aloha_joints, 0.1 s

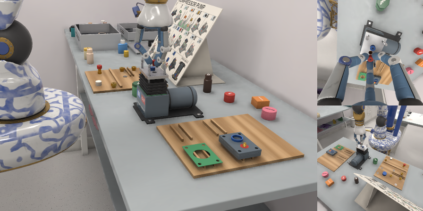R joints 4 5 4 118 0 57 12, 418 5 160, 0 0 -100, 98 -19 0, 10, tips 0 -12 146, 12 7 146, -11 6 147. Torso joints 541. Base. Camera 167 -825 406, 28 87 -40, 96 -29 3
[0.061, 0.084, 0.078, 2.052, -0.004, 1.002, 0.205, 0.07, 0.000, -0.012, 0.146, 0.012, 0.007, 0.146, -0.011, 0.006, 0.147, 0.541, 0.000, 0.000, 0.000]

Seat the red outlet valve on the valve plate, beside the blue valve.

[0.060, 0.093, 0.078, 2.061, -0.005, 0.984, 0.207, 0.00, 0.000, -0.005, 0.142, 0.001, 0.001, 0.140, 0.000, 0.000, 0.141, 0.541, 0.000, 0.000, -0.001]
